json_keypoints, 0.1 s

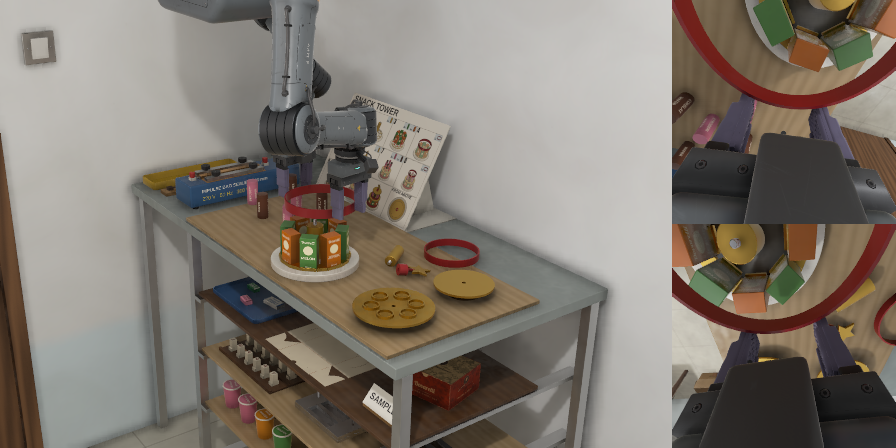R 235 -139 164, 0 -1 -100, 99 14 0, 60. L 207 50 164, 0 1 -100, -99 -14 0, 60. Base. Camera -911 -1728 935, 53 76 -38, 82 -57 1
{"right": {"points": [235.0, -137.9, 283.7, 195.5, -144.2, 163.7, 274.8, -133.2, 163.7]}, "left": {"points": [207.4, 49.5, 283.8, 167.7, 44.6, 163.7, 247.3, 55.7, 163.8]}, "base": [0.0, 0.0, 0.000]}

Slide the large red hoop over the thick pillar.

{"right": {"points": [213.0, -148.0, 277.1, 173.1, -155.2, 157.3, 251.8, -141.4, 156.9]}, "left": {"points": [180.7, 34.3, 278.1, 141.5, 26.9, 158.0, 220.5, 40.3, 158.2]}, "base": [-0.1, 0.0, 0.000]}
